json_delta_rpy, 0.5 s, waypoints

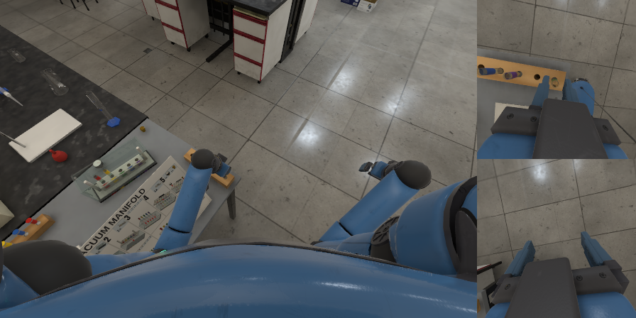R 357 -529 225, 37 -30 -88, -63 -78 0, 94. L 466 32 133, 30 -24 -92, -63 -78 0, 29. Base. Camera 96 -4 885, 48 -3 -88, -6 -100 0

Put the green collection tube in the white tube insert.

{"left": {"position": {"x": -0.4, "y": 1.1, "z": -38.2}, "rotation": {"roll": 0.0, "pitch": 0.1, "yaw": -0.4}}, "base": {"forward": 0.0, "left": 0.1, "turn_left": 0.0}}
